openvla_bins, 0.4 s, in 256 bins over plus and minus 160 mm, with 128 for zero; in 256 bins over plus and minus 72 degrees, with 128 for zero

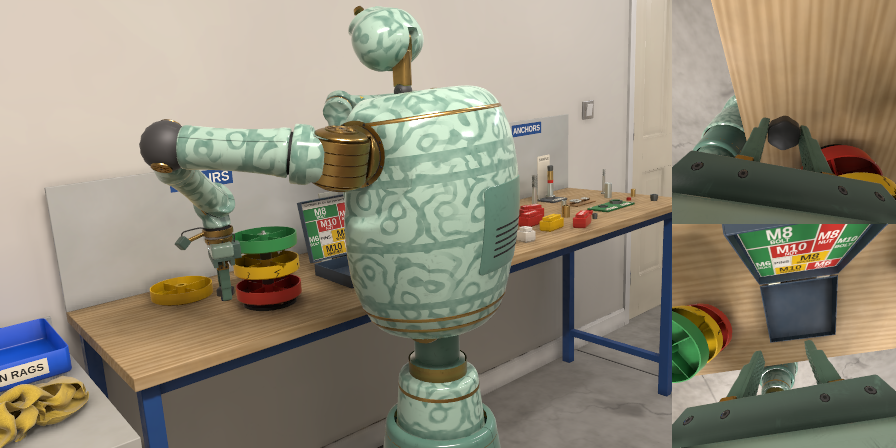R 23 -111 1746, 8 97 21, 76 -20 61, 57. L -255 156 1454, 8 97 21, -30 -17 94, 40. Base. Camera 532, -8 -97 -21

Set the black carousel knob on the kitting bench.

128 128 128 128 128 128 131 128 164 131 128 134 129 70 128 128 128
